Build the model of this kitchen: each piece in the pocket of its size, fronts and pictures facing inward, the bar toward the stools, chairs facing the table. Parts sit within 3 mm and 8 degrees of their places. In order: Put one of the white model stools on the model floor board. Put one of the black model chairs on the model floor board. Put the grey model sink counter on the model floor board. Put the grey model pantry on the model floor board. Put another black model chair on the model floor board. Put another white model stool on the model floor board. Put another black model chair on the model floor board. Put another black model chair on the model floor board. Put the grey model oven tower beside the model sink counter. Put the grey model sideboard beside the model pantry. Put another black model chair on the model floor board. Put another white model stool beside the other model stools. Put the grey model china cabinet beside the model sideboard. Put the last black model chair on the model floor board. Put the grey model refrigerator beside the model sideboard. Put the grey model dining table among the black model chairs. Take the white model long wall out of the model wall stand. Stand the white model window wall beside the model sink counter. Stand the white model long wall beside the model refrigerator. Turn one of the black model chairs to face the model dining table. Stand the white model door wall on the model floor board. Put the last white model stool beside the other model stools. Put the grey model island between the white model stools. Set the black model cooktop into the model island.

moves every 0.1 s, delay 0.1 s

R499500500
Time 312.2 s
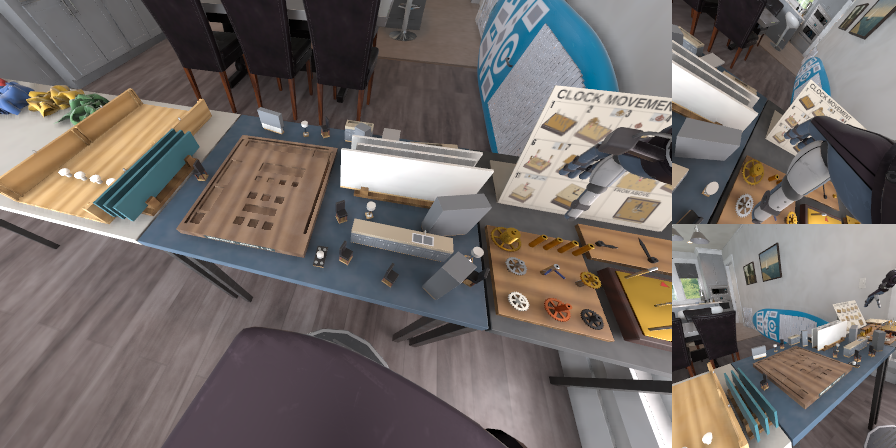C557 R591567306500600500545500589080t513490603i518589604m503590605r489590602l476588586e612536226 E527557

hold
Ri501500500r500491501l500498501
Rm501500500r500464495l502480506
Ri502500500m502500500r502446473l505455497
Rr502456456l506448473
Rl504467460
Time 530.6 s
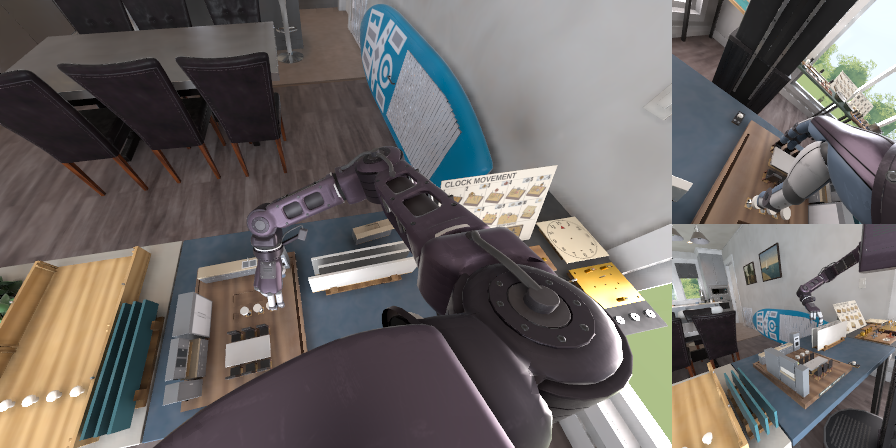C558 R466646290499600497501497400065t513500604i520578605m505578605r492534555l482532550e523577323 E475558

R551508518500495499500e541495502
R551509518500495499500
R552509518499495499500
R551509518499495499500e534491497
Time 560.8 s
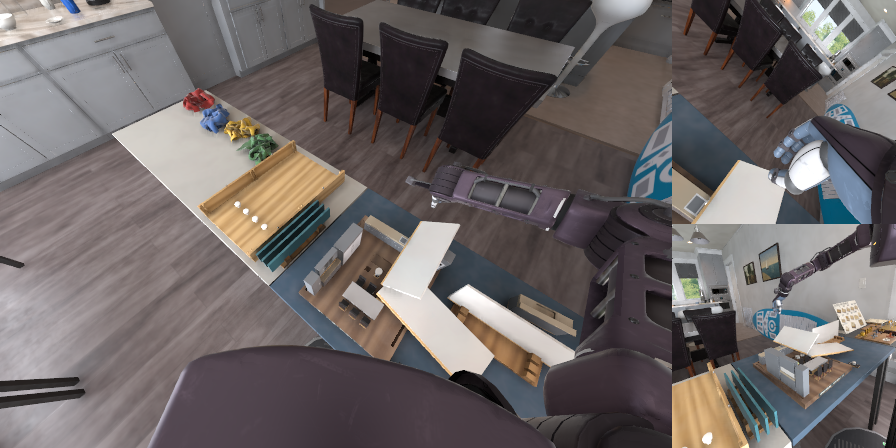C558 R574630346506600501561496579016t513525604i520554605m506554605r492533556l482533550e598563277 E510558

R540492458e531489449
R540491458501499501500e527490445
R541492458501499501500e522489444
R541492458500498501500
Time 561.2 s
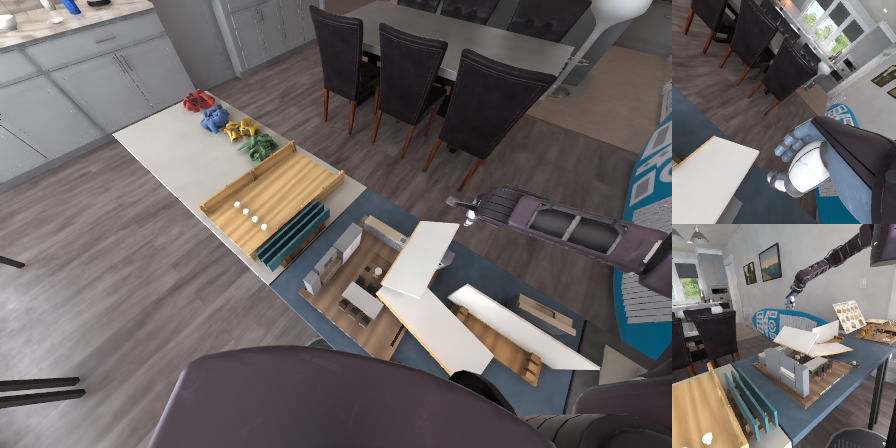C558 R592627329505600502559495580020t513523604i520555605m506555605r492533556l482533550e611558256 E510558

R541492458500498501500
R540492459
R538493461501499501500
R530494469
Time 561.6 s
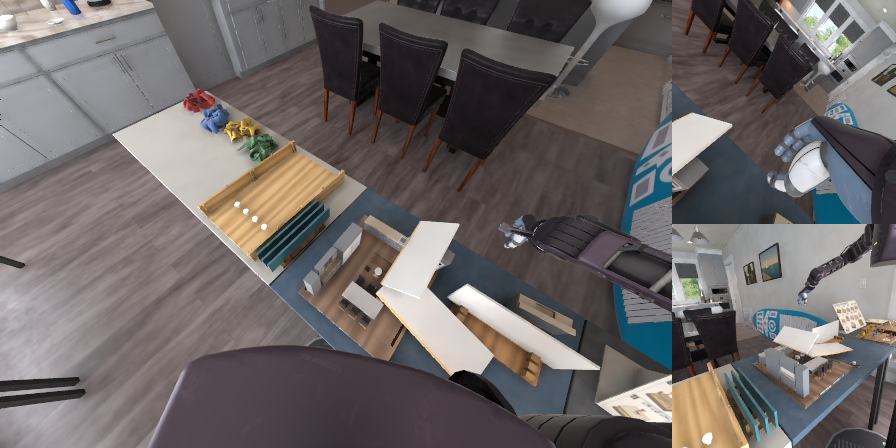C558 R609623311503600503557496582020t513523604i520555605m506555605r492533556l482533550e616554232 E510558

R521495479
R511497490
R503499497
hold
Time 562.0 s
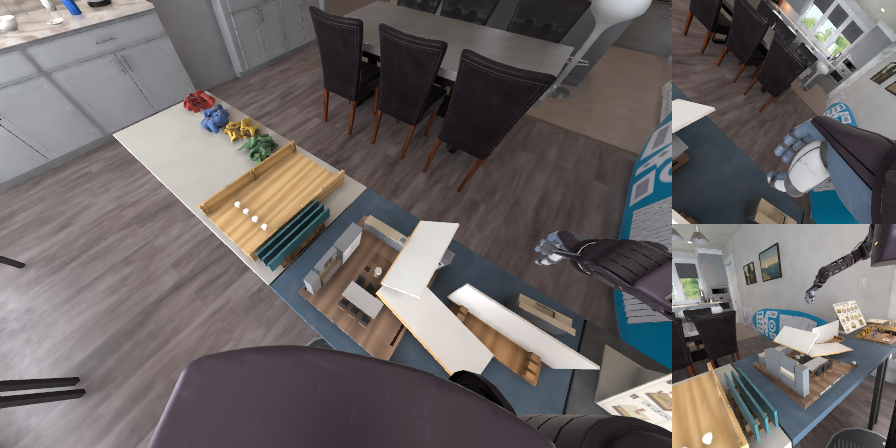C558 R619621302502600504557495582020t513523604i520555605m506555605r492533556l482533550e616552219 E510558

hold
hold
R499500500 B499500499
B491497495
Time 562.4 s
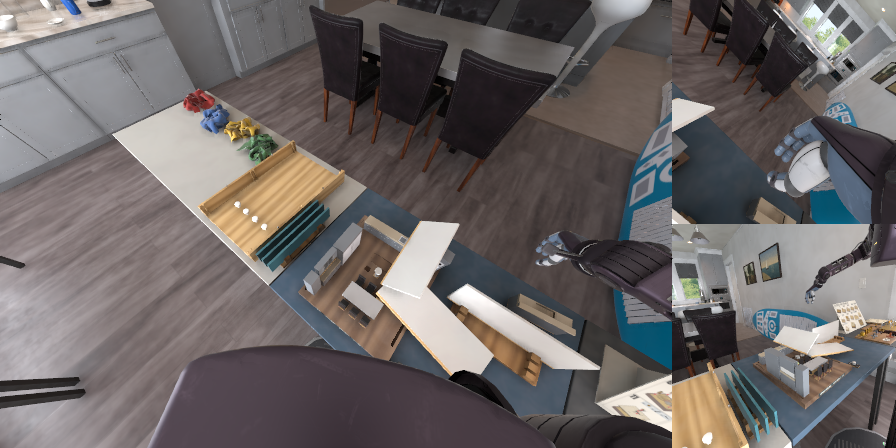C558 R620621301502600504557496582020t513523604i520555605m506555605r492533556l482533550e616552218 E510558

B477492489
B464487482
B459485479
B463487481
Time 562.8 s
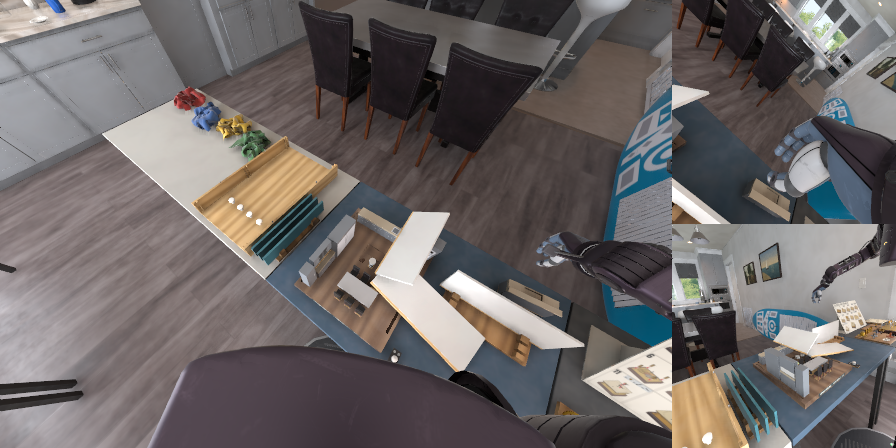C558 R620621300503600503557496582020t513523604i520555605m506555605r492533556l482533550e615552219 E510558

B474491487
hold
hold
hold
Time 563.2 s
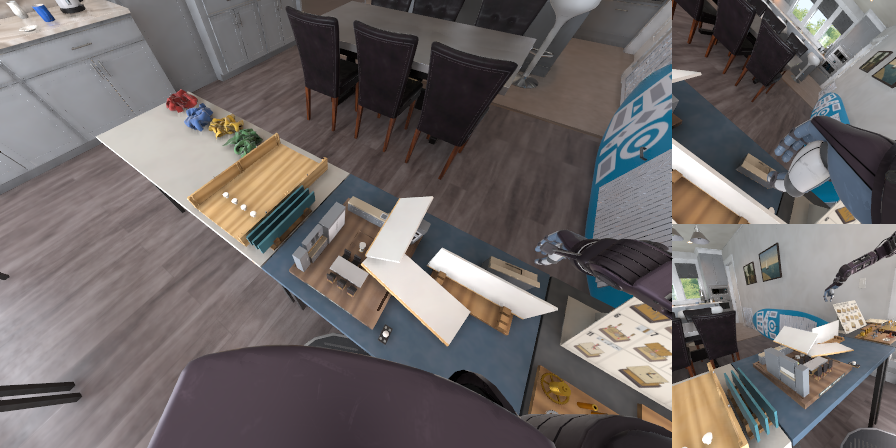C558 R619621303502600504557495582020t513523604i520555605m506555605r492533556l482533550e615552221 E510558

hold
hold
hold
hold
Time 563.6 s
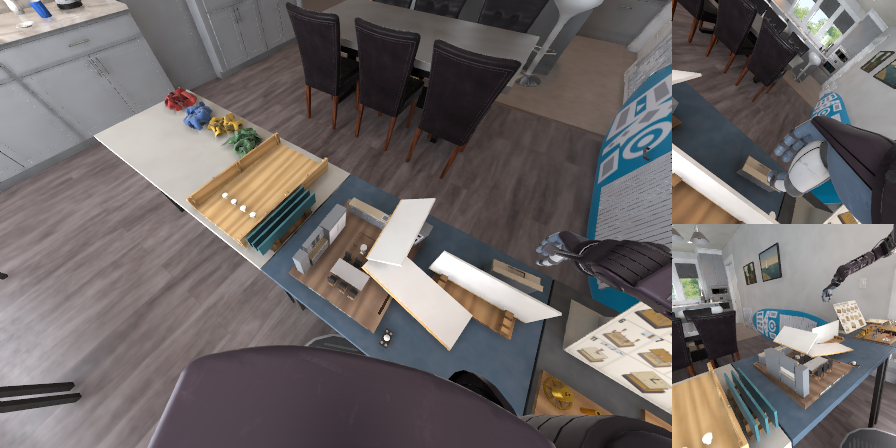C558 R620621301502600504557496582020t513523604i520555605m506555605r492533556l482533550e616552219 E510558

hold
hold
R499502501
R499507499e500508500
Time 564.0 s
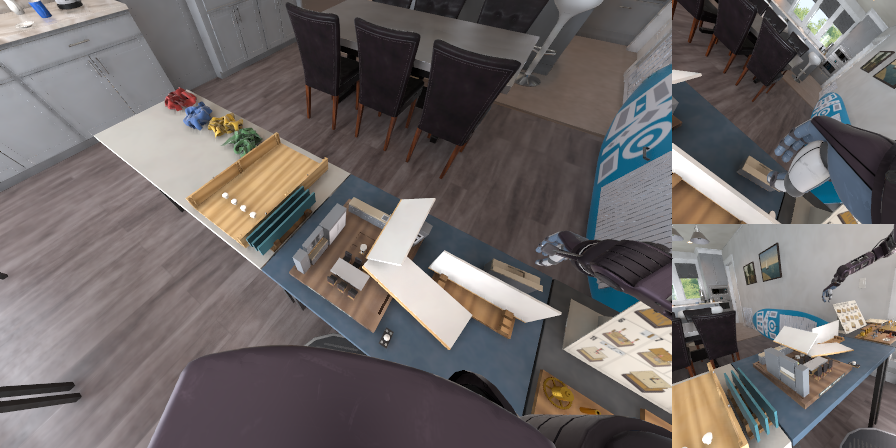C558 R620621301502600504557496582020t513523604i520555605m506555605r492533556l482533550e616552218 E510558

R499514499e500516499
R499520500e500521499
R499525501e500522501
R499527501e500522502
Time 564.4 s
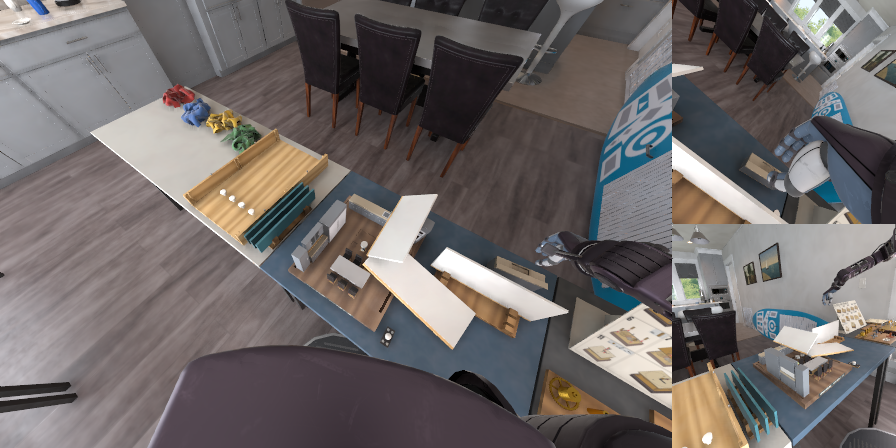C558 R620622301502600504557496582020t513523604i520555605m506555605r492533556l482533550e616551219 E510558

R499524500e500522501
R499520500e500521499
R499519500e500521499
R499521500e500521500
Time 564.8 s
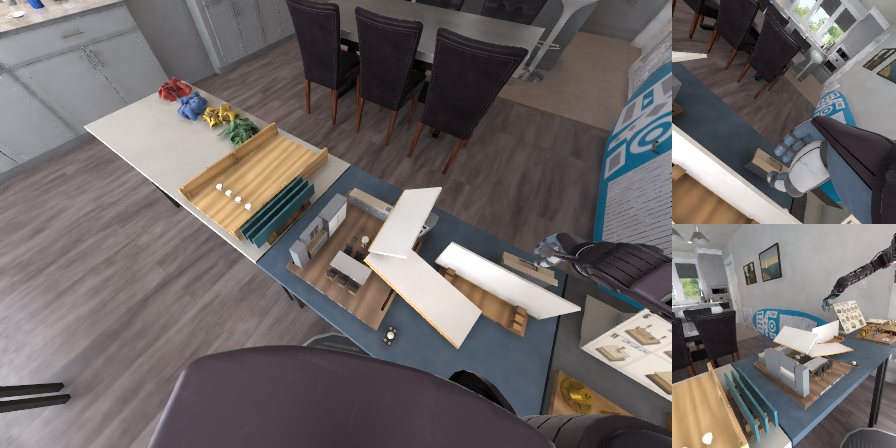C558 R620623301502600504557496582020t513523604i520555605m506555605r492533556l482533550e616551219 E510558

R499521500e500521500
R499519500e500520499
R499518500e500520499
R498520500e500521500
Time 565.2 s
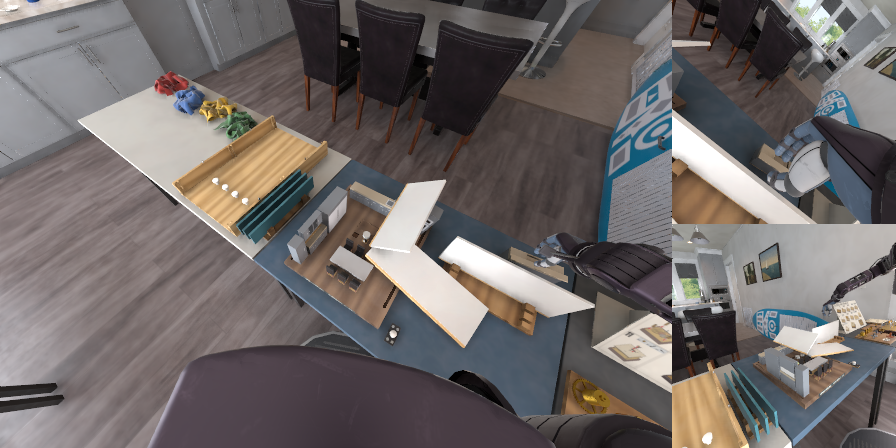C558 R620623301502600504557496582020t513523604i520555605m506555605r492533556l482533550e616551219 E510558

R498520500e500521500
R499517501e500520499
R499510501e500516497
R499504500
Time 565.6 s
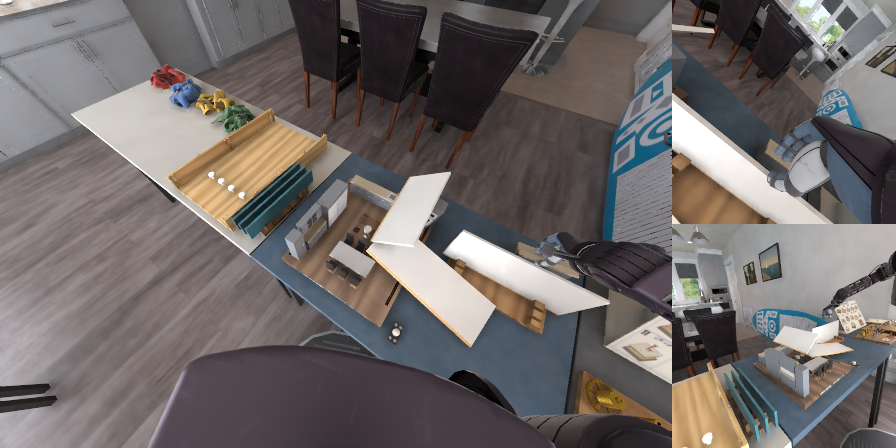C558 R620622301502600504557496582020t513523604i520555605m506555605r492533556l482533550e616551219 E510558

hold
hold
hold
R500503500
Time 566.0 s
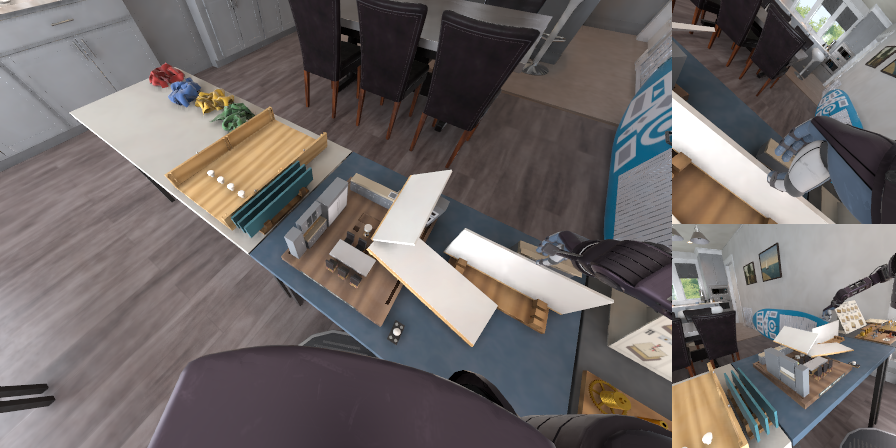C558 R620621301503600504557495582020t513523604i520555605m506555605r492533556l482533550e616552218 E510558

R501506499
hold
hold
R499500500
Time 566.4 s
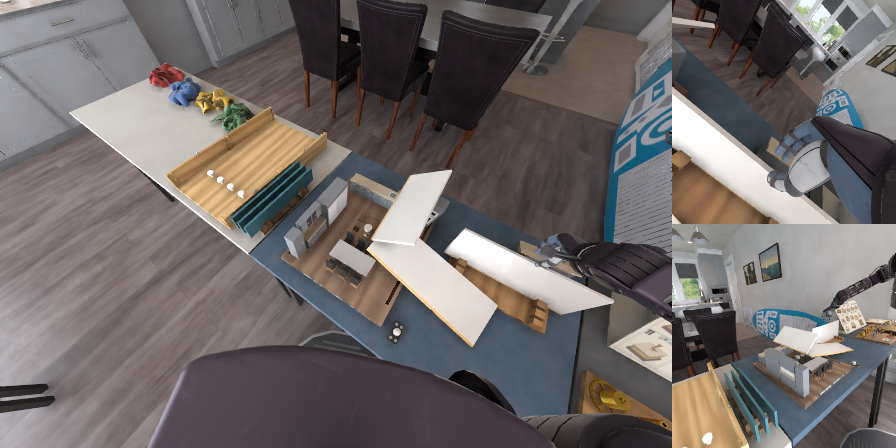C558 R620623301502600504557496582020t513523604i520555605m506555605r492533556l482533550e616552219 E510558

hold
R499501500
R499506501
R498511501
R497513501
R498512500
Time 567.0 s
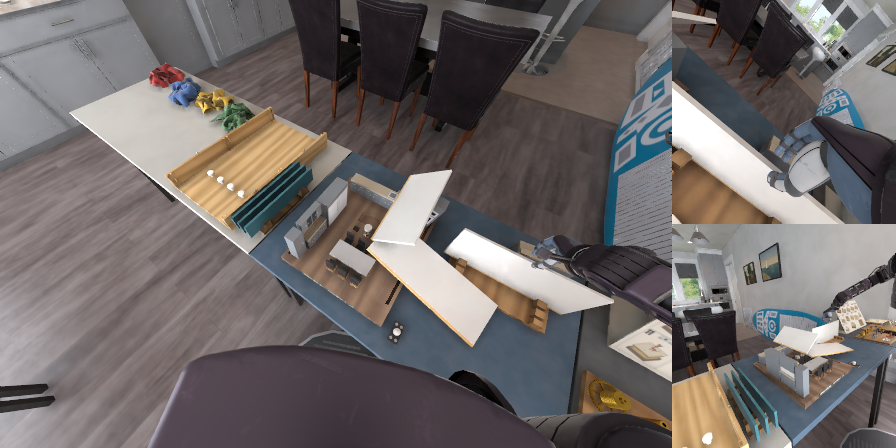C558 R620626301503600504557496582020t513523604i520555605m506555605r492533556l482533550e616553220 E510558

R499510500
R499510500
R499510500
R499509500
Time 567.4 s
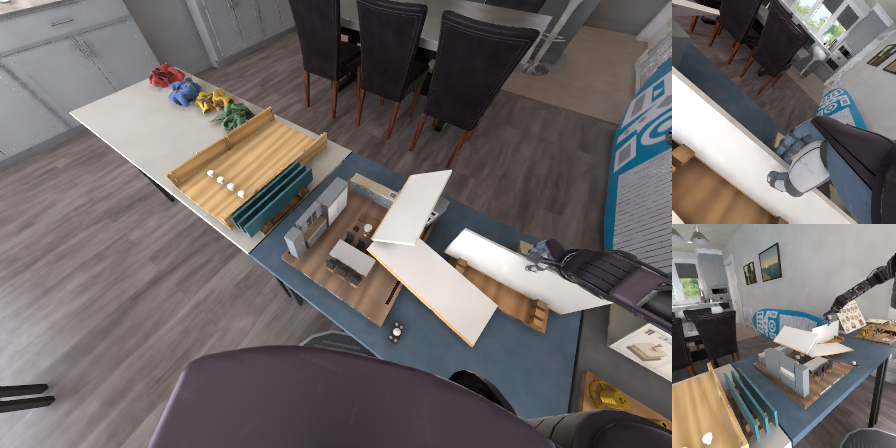C558 R620631301502600504557496582020t513523604i520555605m506555605r492533556l482533550e616554222 E510558

R499506500
hold
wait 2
Rt500504500i500496500m500495500
hold
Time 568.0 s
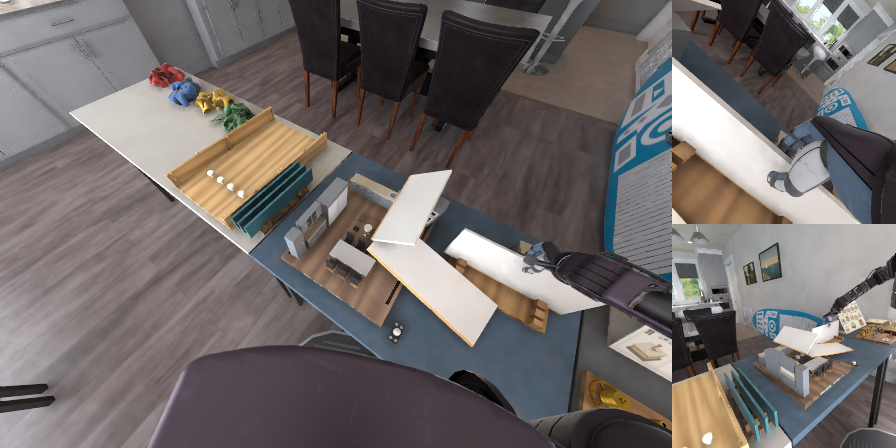C558 R620633301502600504557496582020t513523604i520555605m506555605r492533556l482533550e616554223 E510558

Ri500496500m500495500
Rt500503500i500495500m500495500
Rt499503500
Ri500496500
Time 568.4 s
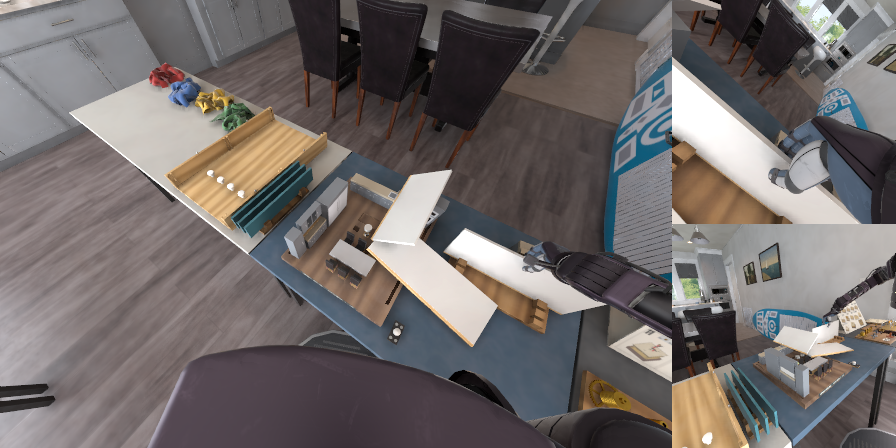C558 R620633301502600504557496582011t513527604i520551605m506550605r492533556l482533550e616554223 E510558

Rt500503500
Rt500502500
Rt501513495i499494497m499493496r500501498
Rt503526488i497487494m499486493r500500497l500500498
Rt505532482i497483492m498483490l501500498
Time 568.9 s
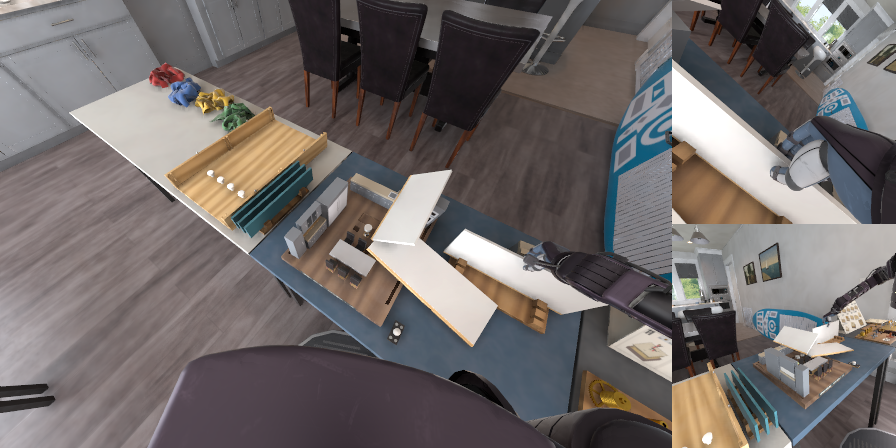C558 R620633301502600504557496582004t513530604i520547605m505547605r492534555l482533550e616554223 E510558

Rr500500498
Rt504531483r500500498l501501498
Rt504529485m497485492r500500498
Rt504526486i501486493m498486492r500500498l500500498
R499498500t504523489i501488495m498488494r500500498l500500498
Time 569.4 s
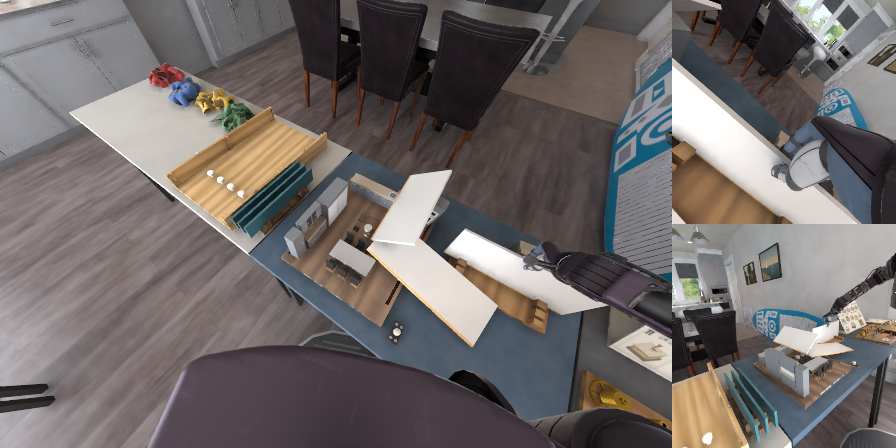C558 R620633301503600504557495582002t512531604i516546605m506546605r492534552l483534547e616554223 E510558

R499497500t503520491i500490496m499490495r500500498
R500496499t501518493i497493497m500491496r500500498l500500498
R503495497t501515494i498493497m500492496r500501498
R506496496t501513495i498494497m499493496l500501499
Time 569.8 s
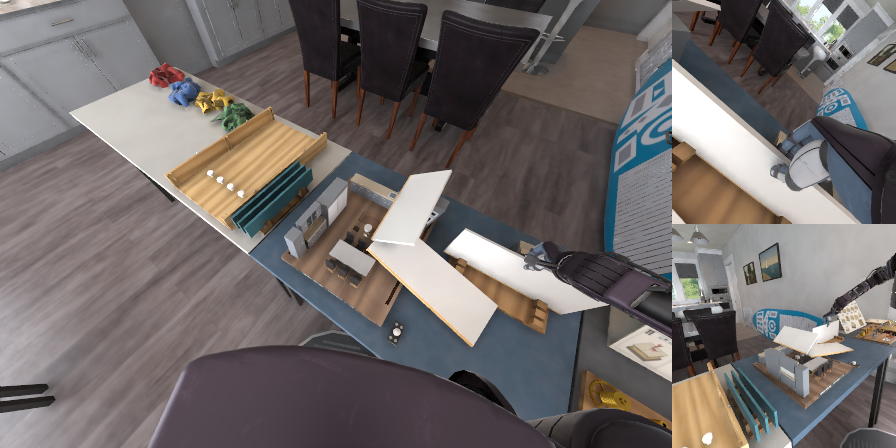C558 R620633301502600504557496582003t513531604i520546605m506546605r492534550l482534545e616554223 E510558

R508497494t501512496i498495498m499493497l500501499
R509498492t501513495i499494498m499493496r499501499
R510498492t501519493i499492497m499490495l500501499
R510498492t502520491i498491496
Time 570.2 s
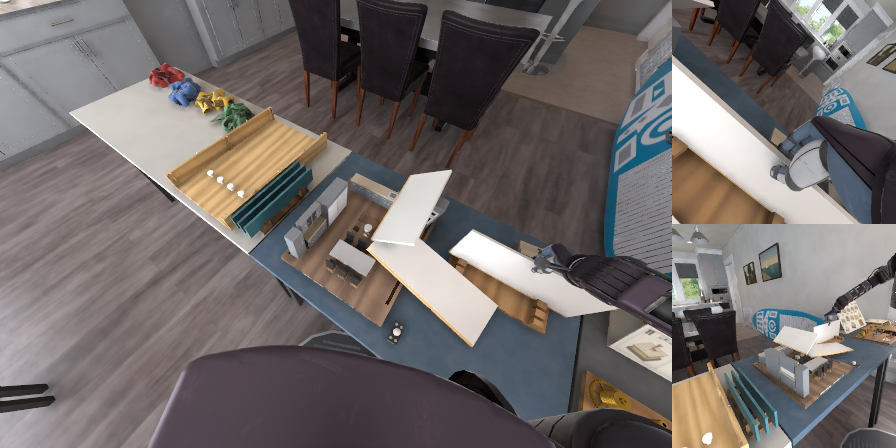C558 R623632298503600504557496582003t513530604i519546605m505546605r492535548l482534543e616553220 E510558

R510499492t502521491i498490496m499489494r500501499
R510499492
R510499492t502520492
R509499493t501519492i498491497m498489495
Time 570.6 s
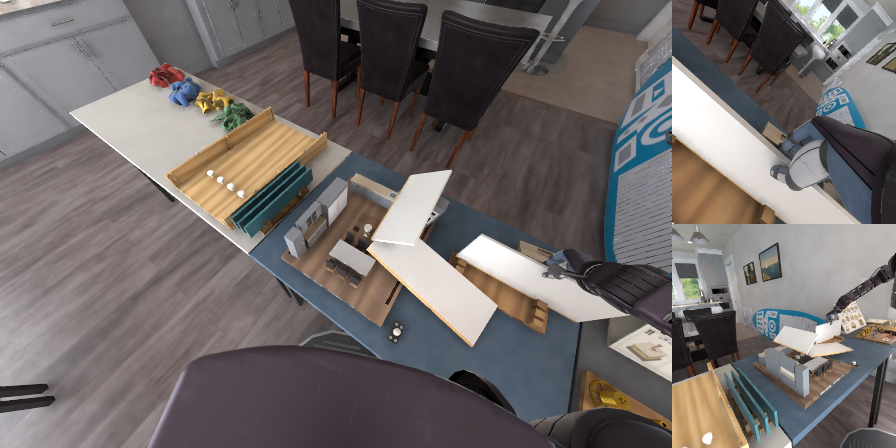C558 R628631295502600504557496582003t513530604i520546605m506546605r492536547l482535543e615552217 E510558

R507499495t501518493i498492497m498490495
R505499496t501516494i498493497m499491496
R503499497t501514495i499494497m499492496
Rt501513496i499495498m499493497
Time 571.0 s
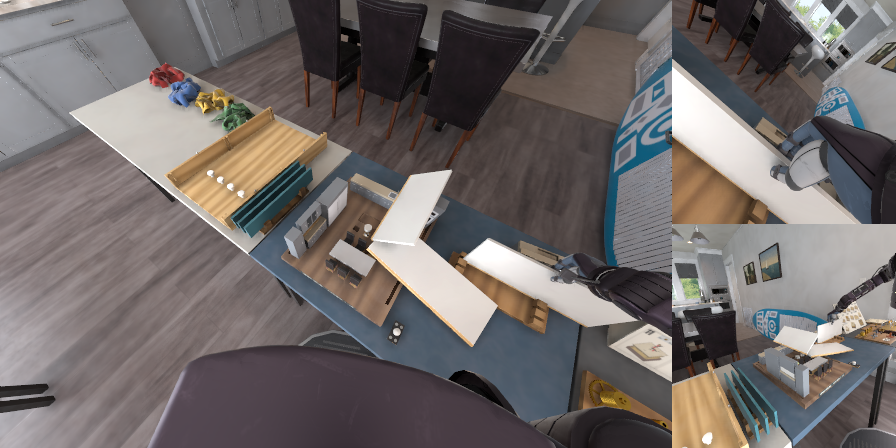C558 R632631293502600504557496582003t513530604i520546605m505546605r492536547l482535543e615552215 E510558

Rt501512496m499494497
hold
hold
R499501500i499495498
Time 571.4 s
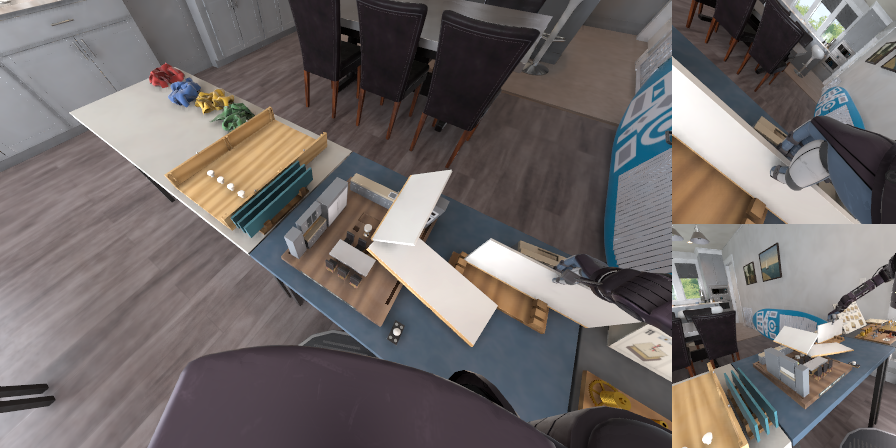C558 R632631292502600504557496582003t513530604i520546605m505546606r492536547l482535543e615552215 E510558

R499503500
R499503500
R499502500
hold
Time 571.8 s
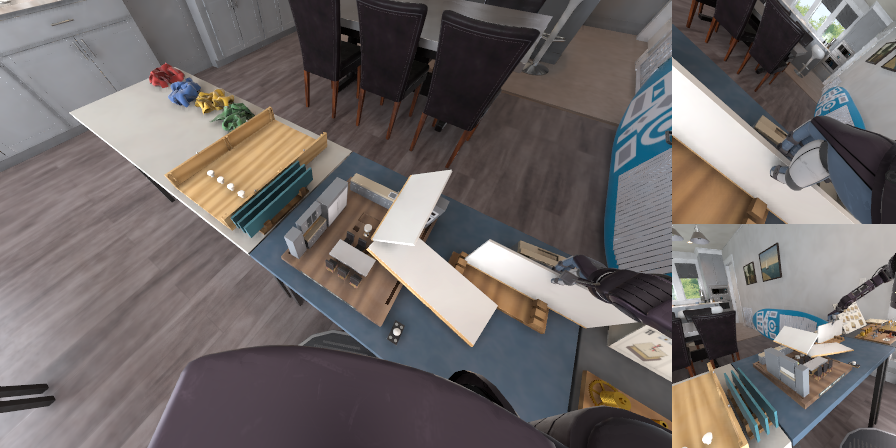C558 R632633292502600504557496582003t513530604i520546605m505546606r492536547l482535543e615552215 E510558

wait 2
Rt500507498i499497499m500496498
Rt499500500i500499500m500499500
Rt500498500i500502500m500502500
R499500500t500496500i500504500m500504500
Rt500490500i501512500m500513500r500500501l500500501
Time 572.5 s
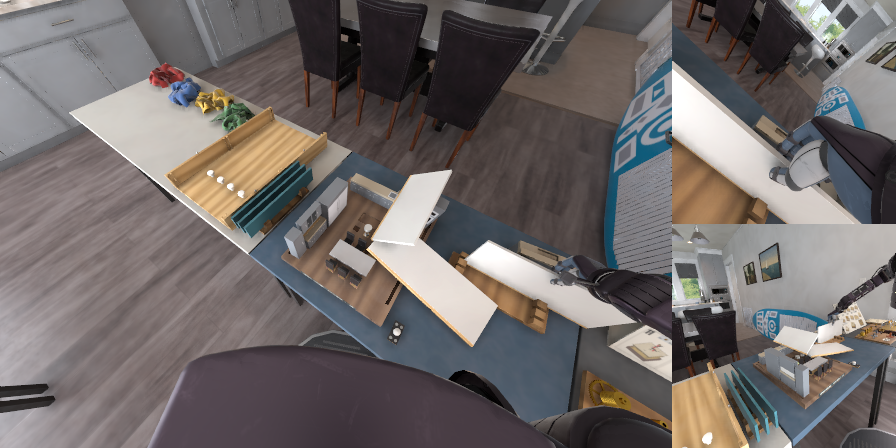C558 R632633292503600504557495582007t512528605i520547605m505547606r492536547l482535543e615552215 E510558

Rt500491500i500511500m500512500r500497503l501497503
Rt500495500m500508500r500498505l500499504
Rr500499503l501498504
Rr500500502l500500504
